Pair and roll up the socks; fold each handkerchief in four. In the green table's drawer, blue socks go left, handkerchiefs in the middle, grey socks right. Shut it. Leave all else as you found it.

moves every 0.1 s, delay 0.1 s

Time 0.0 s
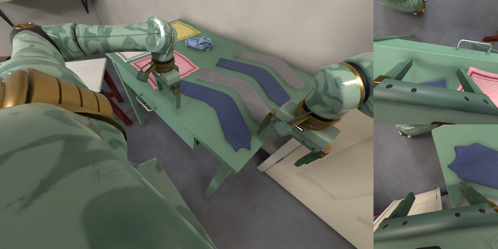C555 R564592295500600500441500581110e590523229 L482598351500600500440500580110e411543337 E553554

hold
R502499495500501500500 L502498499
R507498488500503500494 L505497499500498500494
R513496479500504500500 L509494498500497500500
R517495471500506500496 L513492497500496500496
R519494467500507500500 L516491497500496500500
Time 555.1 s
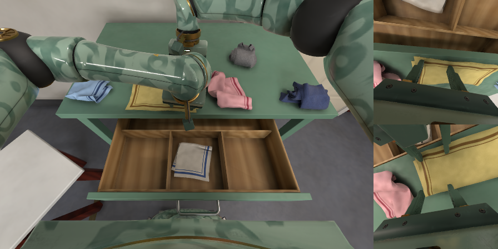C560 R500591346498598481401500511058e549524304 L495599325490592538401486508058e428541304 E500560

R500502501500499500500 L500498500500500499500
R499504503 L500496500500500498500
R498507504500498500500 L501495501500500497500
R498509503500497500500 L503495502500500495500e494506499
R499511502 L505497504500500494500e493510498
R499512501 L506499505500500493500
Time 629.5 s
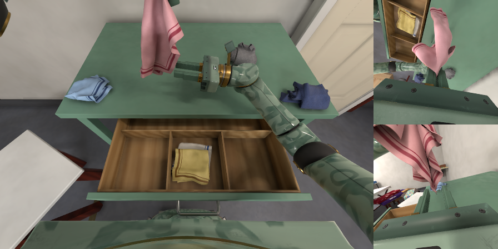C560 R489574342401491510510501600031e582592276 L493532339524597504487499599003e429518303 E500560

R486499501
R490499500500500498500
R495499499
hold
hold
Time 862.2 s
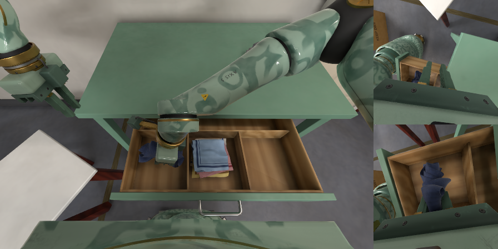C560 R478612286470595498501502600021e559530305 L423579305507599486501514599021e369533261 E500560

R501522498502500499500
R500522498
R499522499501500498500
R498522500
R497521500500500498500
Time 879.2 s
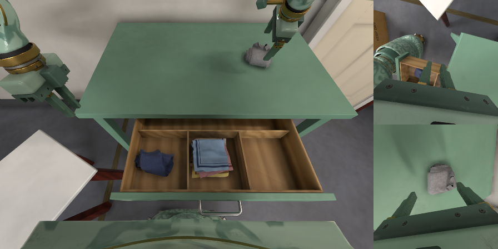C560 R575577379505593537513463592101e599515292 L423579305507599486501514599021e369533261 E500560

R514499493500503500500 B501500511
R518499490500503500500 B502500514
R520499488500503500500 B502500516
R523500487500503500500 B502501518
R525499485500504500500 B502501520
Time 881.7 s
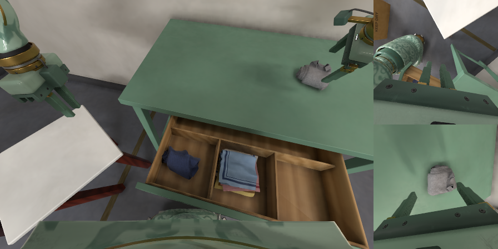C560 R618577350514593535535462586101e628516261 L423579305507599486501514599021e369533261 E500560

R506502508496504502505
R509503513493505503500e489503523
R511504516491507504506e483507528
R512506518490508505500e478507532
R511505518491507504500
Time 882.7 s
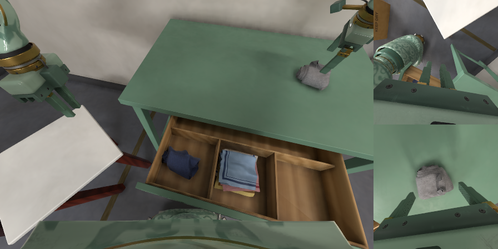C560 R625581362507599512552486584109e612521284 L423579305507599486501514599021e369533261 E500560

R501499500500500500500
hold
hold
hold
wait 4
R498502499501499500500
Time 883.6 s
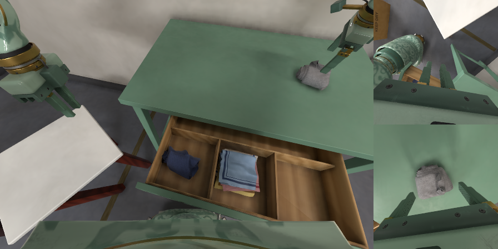C560 R625581362507599512552486584109e611521284 L423579305507599486501514599021e369533261 E500560

R495505499501498499500
R493508498502497499500
R492510499502496499500
R494511499502495499500
R495513499502496499500
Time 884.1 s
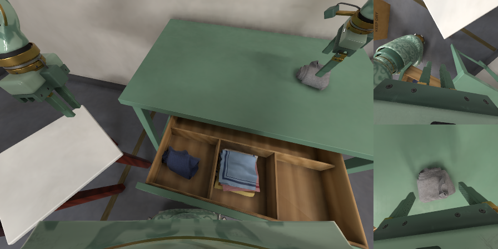C560 R622585362508599515548483586109e614522282 L423579305507599486501514599021e369533261 E500560

R497514499502497500500
R499515500
R500515500
R500516500
R500513501
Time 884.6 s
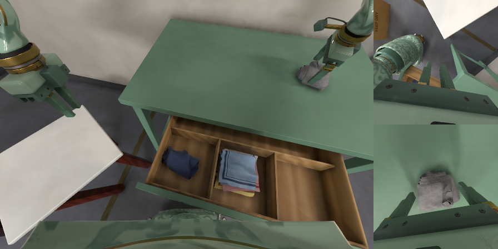C560 R621594362508598517544481588109e615526282 L423579305507599486501514599021e369533261 E500560

R501510501499500500500
R504506505498500500500
R505504508496500501500
R505504507494501503500
R503503504493500504500
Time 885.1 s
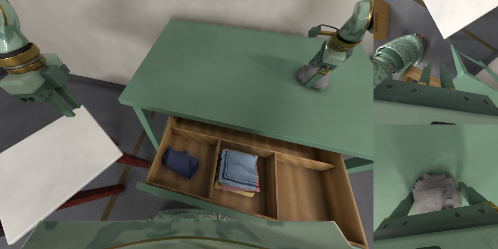C560 R623598365507599512545486588109e608531289 L423579305507599486501514599021e369533261 E500560

R501503502494500503500
R499502500496500502500
hold
hold
hold
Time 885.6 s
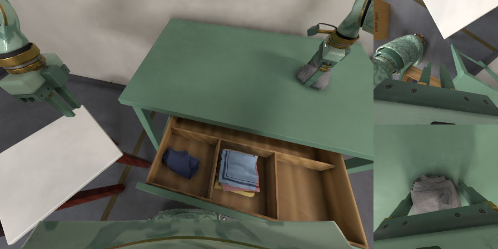C560 R623600366502600505545495589109e599536294 L423579305507599486501514599021e369533261 E500560

hold
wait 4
R500499499499500500497
R500499498498500501500
R499500497499500501497
R499500497
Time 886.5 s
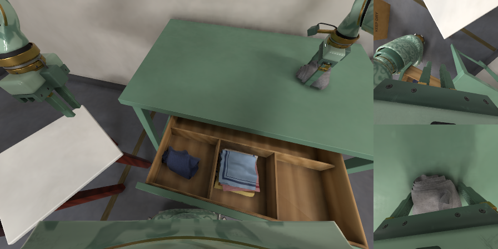C560 R623600365501600503545497589103e598537295 L423579305507599486501514599021e369533261 E500560

R500499497500500500497
R499499498
R499500497500500500497
hold
R500499498500500500497
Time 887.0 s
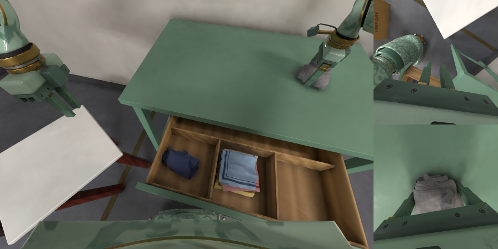C560 R622600364501600503545497589097e602535293 L423579305507599486501514599021e369533261 E500560

hold
R500499499500500500497
hold
R500499500500500500497
hold
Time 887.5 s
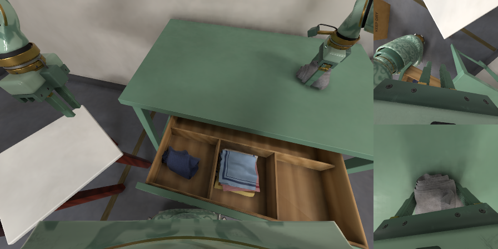C560 R622600364501600503545497589088e602535293 L423579305507599486501514599021e369533261 E500560

R500500500500500500497
R500500499
R500500499500500500497
R500499499
R500499500500500500497
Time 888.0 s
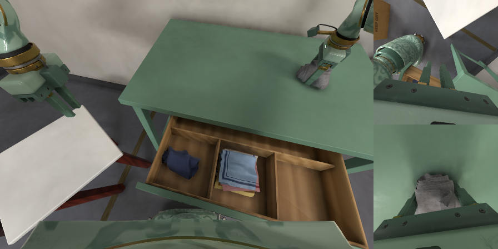C560 R622600364501600503545497589082e601535293 L423579305507599486501514599021e369533261 E500560

R500499500
R500500499500500500497
hold
R500499499501500500497
hold
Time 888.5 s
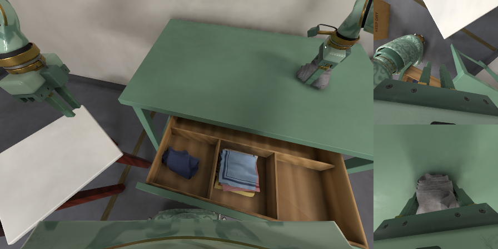C560 R622600364501600503545497589073e602534293 L423579305507599486501514599021e369533261 E500560

R500499500500500500497
hold
R500500500500500500497
hold
R500499499500500500497
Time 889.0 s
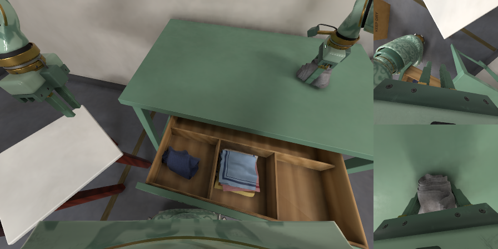C560 R622600364501600503545497589067e602535293 L423579305507599486501514599021e369533261 E500560

hold
R500499499500500500497
hold
R500500499500500500497
R500500500
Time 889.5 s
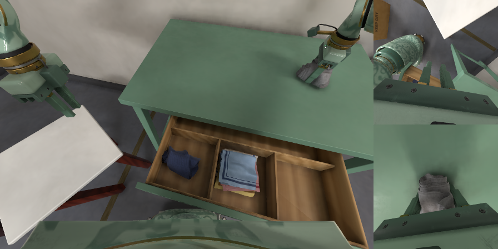C560 R622600364501600503545497589059e602534293 L423579305507599486501514599021e369533261 E500560

R500499500500500500497
hold
R500500499500500500497
hold
R500499499500500500497
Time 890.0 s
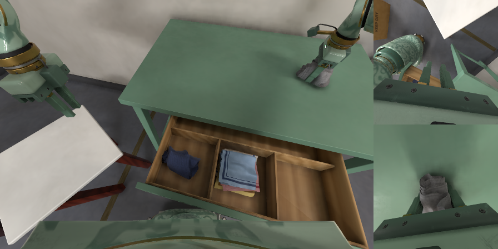C560 R622600364501600503545497589053e602535293 L423579305507599486501514599021e369533261 E500560

hold
hold
R501500500
hold
hold
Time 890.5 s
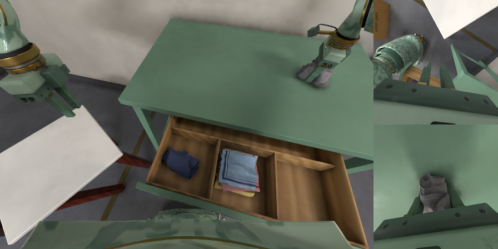C560 R623600364501600503545497589050e602535293 L423579305507599486501514599021e369533261 E500560

R499499499500500500503
hold
R500500500500500500510
hold
hold
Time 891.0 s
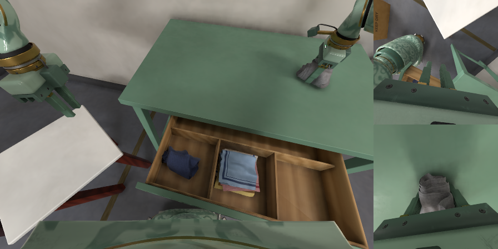C560 R622600364501600503545497589062e602535293 L423579305507599486501514599021e369533261 E500560

R500499499
hold
hold
hold
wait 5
R500499500500500500497
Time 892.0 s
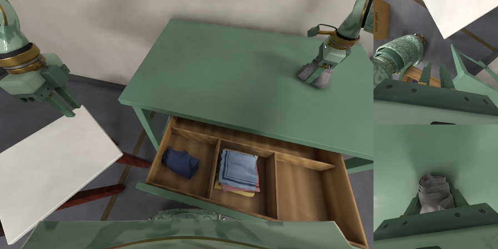C560 R622600364501600503545497589062e602535293 L423579305507599486501514599021e369533261 E500560

hold
R500500499500500500497
R500500499
R500499500501500500497
hold
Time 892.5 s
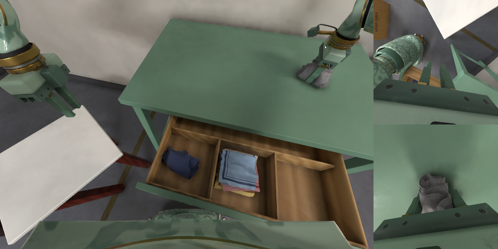C560 R622600364501600503545497589053e601535293 L423579305507599486501514599021e369533261 E500560

R500499499500500500497
hold
R500499499500500500497
hold
hold
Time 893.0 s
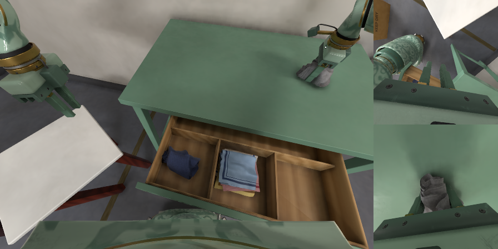C560 R622600364501600503545497589047e602534293 L423579305507599486501514599021e369533261 E500560

R500500500
hold
hold
R500494499501500499500
R500488499
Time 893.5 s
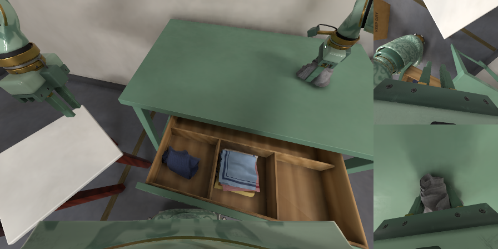C560 R622599364502600504545496589047e603534292 L423579305507599486501514599021e369533261 E500560

R499482496502500499500
R498479494503500499500
R498479491503499499500
R497482488504498499500
R495484485504498498500
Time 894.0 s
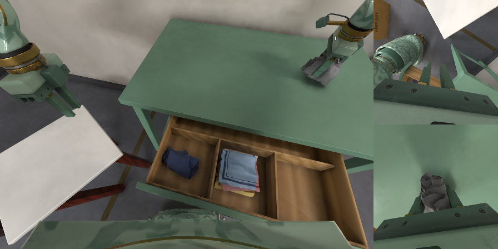C560 R622589360504600509544490589047e613524284 L423579305507599486501514599021e369533261 E500560

R494486482504498498500
R494489483503499499500
R495493486502499499500
R497497492e508503490
Re503504497
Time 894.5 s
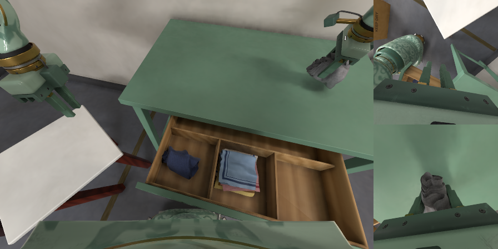C560 R619585353507599514541484590047e621520274 L423579305507599486501514599021e369533261 E500560

hold
R500499500
hold
hold
hold
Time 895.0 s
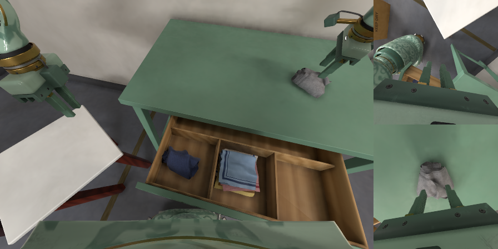C560 R619585353507599514541485590047e621521273 L423579305507599486501514599021e369533261 E500560

hold
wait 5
R499499500501502500518
R499500500501504500540
R498501499501506500535
R498503499501508500523
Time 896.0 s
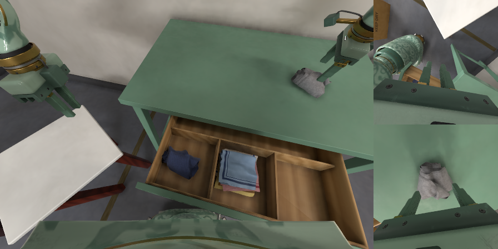C560 R619585353507599514545484588099e621521273 L423579305507599486501514599021e369533261 E500560

R498505500501507499500
R499508500501504499500
R500513500502501499500
R501516500
R500518500
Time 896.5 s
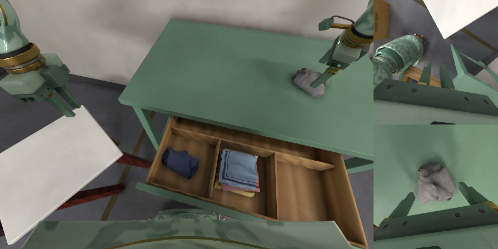C560 R618590353510598516552481584110e622524274 L423579305507599486501514599021e369533261 E500560

R500517500
R500513501
R502509502499500501500
R504506506497500502500
R506504509495500503500
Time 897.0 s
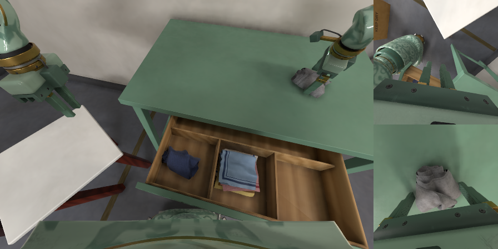C560 R619597355509598515552483584110e620527277 L423579306507599486501514599021e369533261 E500560

R506504507494500503500
R503503504494500503500
R501503501494500503500
R500502500496500503500
R500501500
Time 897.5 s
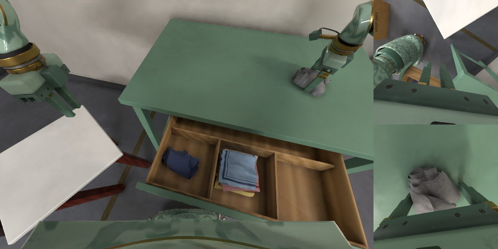C560 R620600357503600504552495585110e613530284 L423579305507599486501514599021e369533261 E500560

R500500499
hold
hold
hold
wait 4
R500499498499500500496
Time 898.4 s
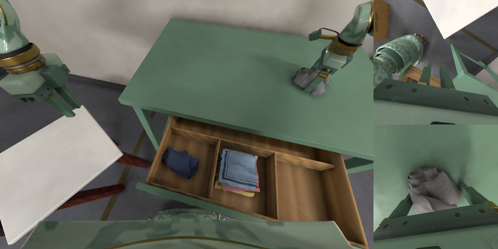C560 R620600357502600504552496585110e613530284 L423579305507599486501514599021e369533261 E500560

R499499497498500501500
R498500497498500501496
hold
R499500498500500500496
R498499497
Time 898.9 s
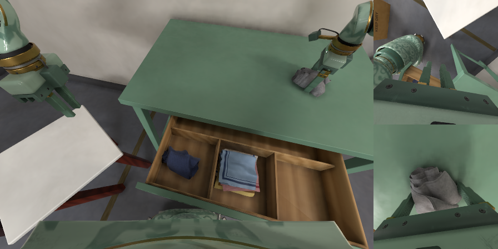C560 R620600356501600501553499585098e613530285 L423579305507599486501514599021e369533261 E500560

R498499497500500500496
R499500497
R500500498500500500496
hold
R500499499500500500496
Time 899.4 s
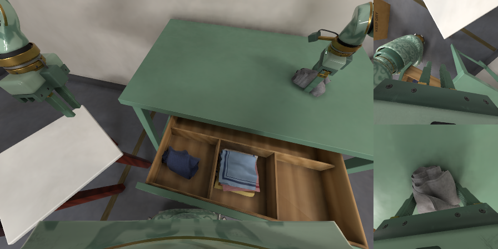C560 R619600355501600501552499585090e614530284 L423579305507599486501514599021e369533261 E500560

hold
R500499500500500500496
hold
R500499500500500500496
hold
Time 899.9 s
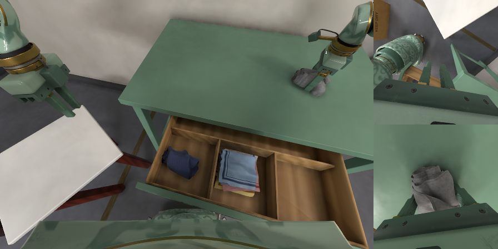C560 R619600355501600501552499585078e613530284 L423579305507599486501514599021e369533261 E500560

R500500499501500500496
hold
R500499499500500500496
hold
R500499500500500500496
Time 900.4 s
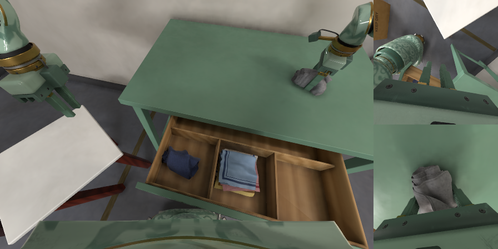C560 R619600355501600501553498585071e614530283 L423579305507599486501514599021e369533261 E500560

hold
R500500500500500500496
hold
R500499499500500500496
R500499499
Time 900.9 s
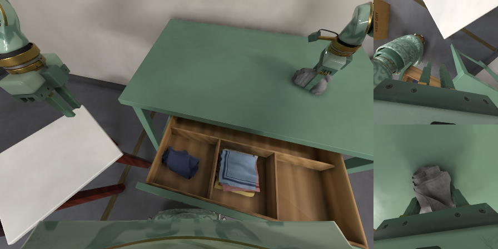C560 R619600355501600501553498585059e614530284 L423579305507599486501514599021e369533261 E500560

R500499499500500500496
R500500500
R500500500500500500496
hold
R500499499500500500496
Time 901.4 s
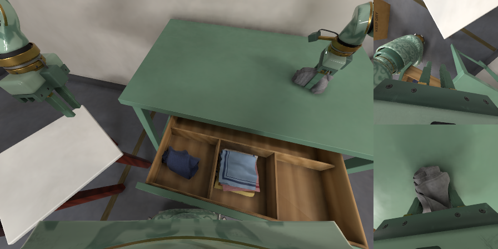C560 R619600355501600501553499585051e614530284 L423579305507599486501514599021e369533261 E500560

hold
R500499499500500500496
hold
R500500500500500500496
hold
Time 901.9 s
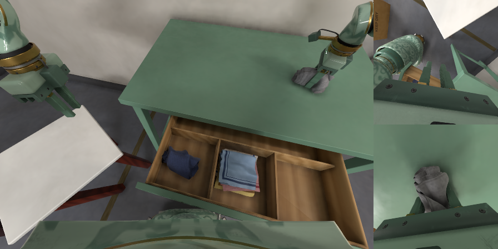C560 R619600355501600501552499585040e614530284 L423579305507599486501514599021e369533261 E500560

R500500500500500500496
hold
R500500499501500500496
hold
R501499499500500500497
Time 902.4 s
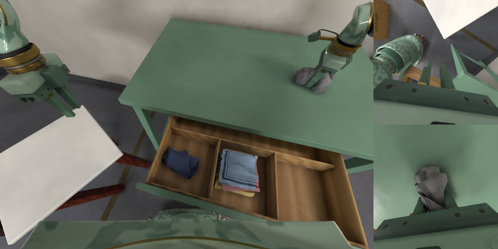C560 R619600355501600502553498585033e614530283 L423579306507599486501514599021e369533261 E500560

hold
R500500500
hold
R500500500500500500496
hold
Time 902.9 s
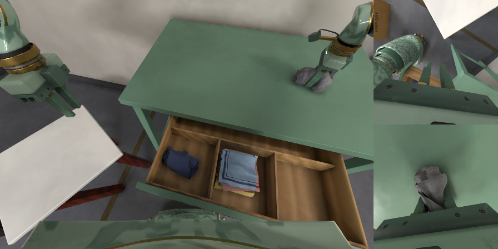C560 R619600355501600501553498585028e614530284 L423579306507599486501514599021e369533261 E500560

R500500499500500500496
hold
R500500500500500500496
R500500500
R500500499500500500496
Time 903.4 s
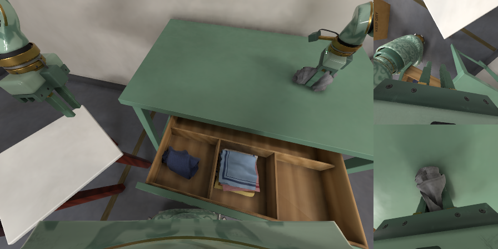C560 R619600355501600501553499585025e614530284 L423579306507599486501514599021e369533261 E500560

hold
hold
R500500500
R500500500500500500496
hold
R500500500500500500506
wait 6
R500494499501500500500
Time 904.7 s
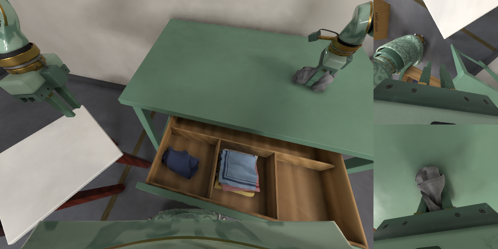C560 R619600355501600501553499585022e614530284 L423579306507599486501514599021e369533261 E500560

R500488498502499499500
R499481496502499499500
R498477494503498499500
R497477490504497498500
R496479486505496497506
